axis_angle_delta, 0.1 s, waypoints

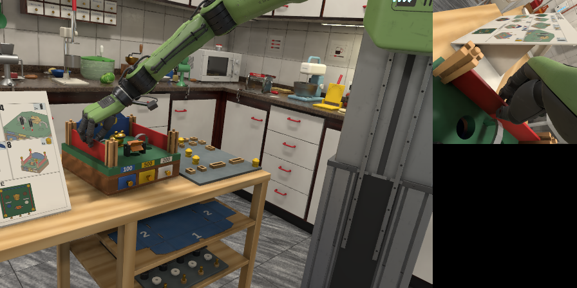R 254 -705 925, 1 -35 -94, 99 -13 6, 4, tips 14 38 125, 24 57 127, 6 57 125, -10 36 63. Base. Camera 853 68 1225, -82 -50 -28, -55 83 12

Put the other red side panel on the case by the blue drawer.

position: 0.0 0.0 -0.1; rotation: 0.75 0.64 0.16 0.1; gripper: 1.7; thumb: 0.0 -0.8 0.0; index: 0.0 0.8 -0.1; middle: 0.0 0.8 0.0; ring: 0.0 0.2 0.2
base: 0.0 0.0 0.0
